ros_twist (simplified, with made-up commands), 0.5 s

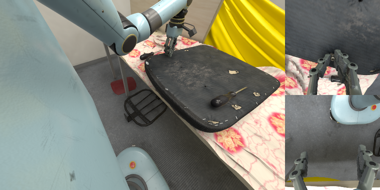R 217 -241 744, 0 0 -100, 0 100 0, 104. L 546 424 818, 1 0 -100, -99 -10 -1, 9. Camera 116 63 1104, 34 52 -78, 83 -55 0

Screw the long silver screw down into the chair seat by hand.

right_twist: {linear: {x: 0.000, y: 0.000, z: 0.000}, angular: {x: 0.00, y: 0.00, z: 0.00}}
right_gripper: {position: 0.104}
left_twist: {linear: {x: 0.001, y: 0.001, z: 0.000}, angular: {x: 0.02, y: 0.00, z: -2.22}}
left_gripper: {position: 0.008}
